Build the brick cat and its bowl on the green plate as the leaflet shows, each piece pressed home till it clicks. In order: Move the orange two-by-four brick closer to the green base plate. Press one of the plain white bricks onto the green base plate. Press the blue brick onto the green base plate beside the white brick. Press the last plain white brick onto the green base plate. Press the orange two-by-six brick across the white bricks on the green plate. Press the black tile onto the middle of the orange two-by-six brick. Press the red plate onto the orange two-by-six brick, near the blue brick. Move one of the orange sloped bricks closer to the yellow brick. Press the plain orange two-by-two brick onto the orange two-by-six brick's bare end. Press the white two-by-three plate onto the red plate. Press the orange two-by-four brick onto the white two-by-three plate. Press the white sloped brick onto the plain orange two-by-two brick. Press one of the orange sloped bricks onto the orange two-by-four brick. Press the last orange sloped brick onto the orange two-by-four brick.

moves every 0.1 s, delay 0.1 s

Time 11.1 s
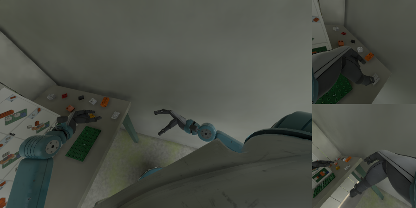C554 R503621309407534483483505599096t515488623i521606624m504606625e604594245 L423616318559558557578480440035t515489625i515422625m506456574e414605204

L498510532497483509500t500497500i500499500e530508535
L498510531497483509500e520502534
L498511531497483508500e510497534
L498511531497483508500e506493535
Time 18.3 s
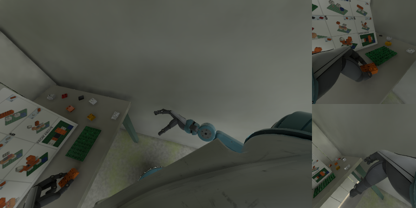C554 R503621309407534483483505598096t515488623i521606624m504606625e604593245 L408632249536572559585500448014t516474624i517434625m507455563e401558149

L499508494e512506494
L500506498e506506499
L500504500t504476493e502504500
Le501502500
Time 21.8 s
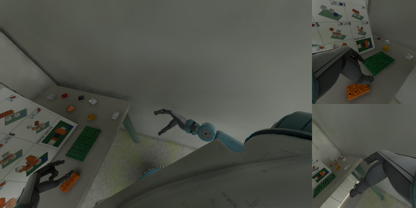C554 R503621308407534483483505598096t515488623i521606624m504606625e604593245 L407625262536572559585500447034t515487625i515420626m507457574e391559159

L493495548e498536529
L494496551501500499500e499537534
L494497553e499534539
L493498553502500499500e501531542
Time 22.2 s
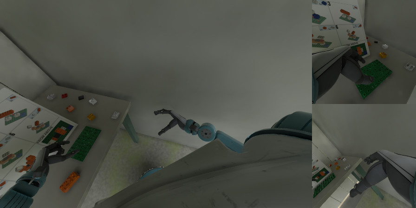C554 R503621308407534483484505599096t515488623i521606624m504606625e604593245 L404624282537572559585500447034t515487625i515420626m507457574e388572172

L493499553
L494499553
L494500553501500500500
L493501552502500500500
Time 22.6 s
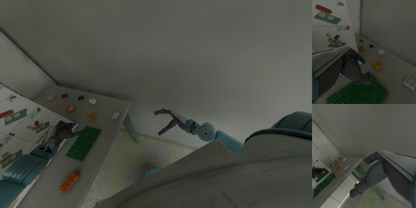C554 R503621308407534483484505599096t515488623i521606624m504606625e604594245 L401624305538571560585500447034t515487625i515420626m507457574e390585191

L493502551e507510547
L493503550501500499500
L493503547
L494504542
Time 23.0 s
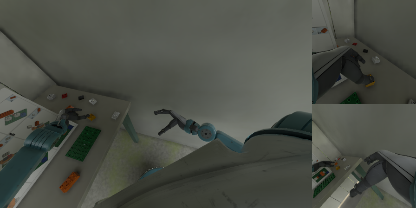C554 R503621308407534483484505599096t515488623i521606624m504606625e604593245 L399625327539569561584500446034t515487625i515420626m507457574e392589212

L495505537501499500500
L495505531
L496506525
L497506519501500500500
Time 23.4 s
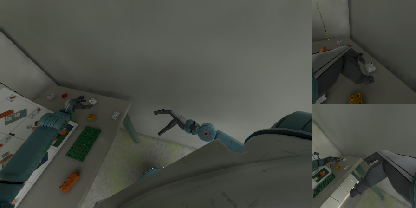C554 R503621308407534483483505598096t515488623i521606624m504606625e604593245 L397627343539569561585500447034t515487625i515420626m507457574e397590228

L499507511
L499507505
L499504502
hold
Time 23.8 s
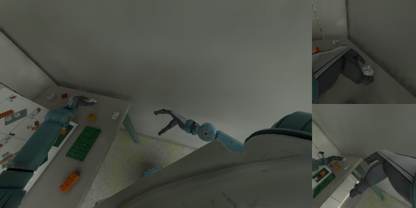C554 R503621308407534483483505598096t515488623i521606624m504606625e604593245 L396629349539568562584500446034t515487625i515420626m507457574e400590233

hold
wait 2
L500501502
L500502505500499500500
L500505507
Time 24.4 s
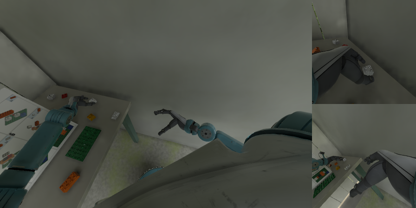C554 R503621309407534483483505598096t515488623i521606624m504606625e604593245 L396630349539568562585500447034t515487625i515420626m507457574e400590234

L499507508
L499509507
L500509504500499500500
L500508501
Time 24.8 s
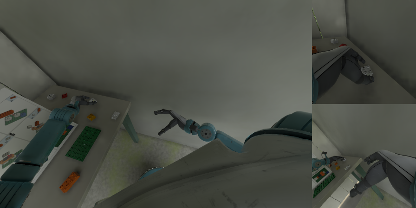C554 R503621308407534483483505598096t515488623i521606624m504606625e604593245 L396633352539568562585500447034t515487625i515420626m507457574e403589238

L500505500
L499503500
hold
hold
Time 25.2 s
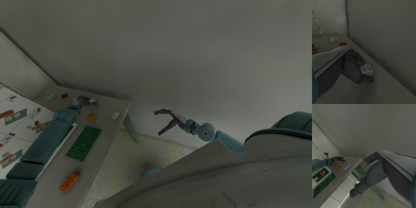C554 R503621308407534483483505598096t515488623i521606624m504606625e604593245 L395635353538568562585500448034t515487625i515420626m507457574e404590238

hold
Lt500495500i500505500
hold
Lt500495500i500505500
Lt500495500i500506500
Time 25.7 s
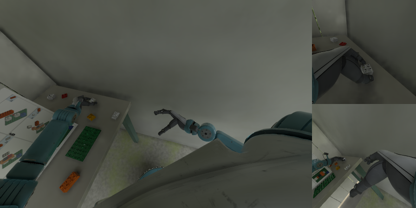C554 R503621308407534483483505598096t515488623i521606624m504606625e604593245 L395635353538568562585500448028t516483625i516424626m507457574e404590239

Li500506500
Lt500495500i500506500
Lt499495500i499506500
Lt499495500i499506500
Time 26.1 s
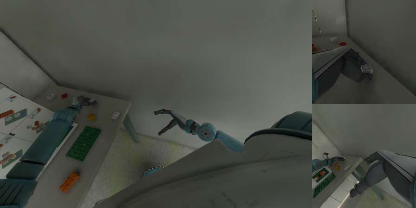C554 R503621308407534483483505598096t515488623i521606624m504606625e604593245 L395635353538568562585500448020t516478625i516431626m507457574e404590239

Lt500495500i500506500
Lt500495499i501506499
Lt501486496i502514495m500500497
Lt502477493i504522492
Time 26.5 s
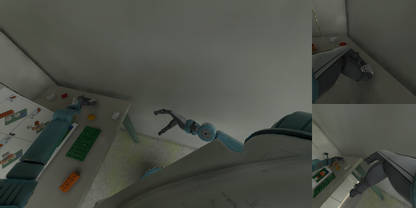C554 R503621308407534483483505598096t515488623i521606624m504606625e604593245 L395635353538568562585500448016t515476625i515434626m507457574e404590239

Lt502475492i504523491m500500497
Lt502475492i504523492m500500497
Lm500500497
Lm500500497
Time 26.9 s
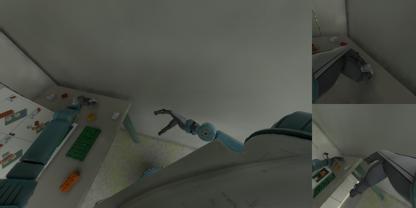C554 R503621308407534483483505598096t515488623i521606624m504606625e604593245 L395635353538568562585500448014t515475624i517434625m507456570e404590238

Lm500500497
L501497500
L501491498t503476493i502524491m500500497e493497497
L502486492
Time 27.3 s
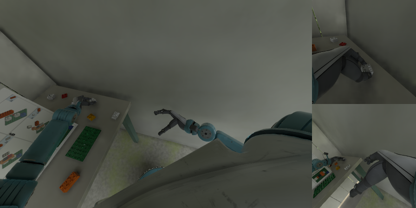C554 R503621308407534483483505598096t515488623i521606624m504606625e604593245 L396634353538568562585500448014t515474624i517434626m507456567e404590238

L504484482500499500500m500500497
L507484470500497500500
L509486459500496500500
L511489451499495500500m500499499
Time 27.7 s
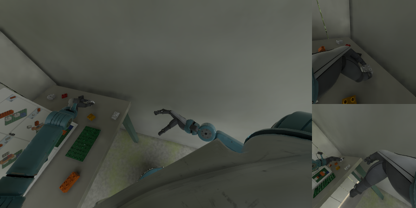C554 R503621308407534483483505598096t515488623i521606624m504606625e604593245 L398627343536568564587500451014t515475624i515434625m507456564e400591230

L513492447499495500500e494506452
L514494446499494501500e497504452
L513496446499492501500e501504453
L513499447499492500500e505503455
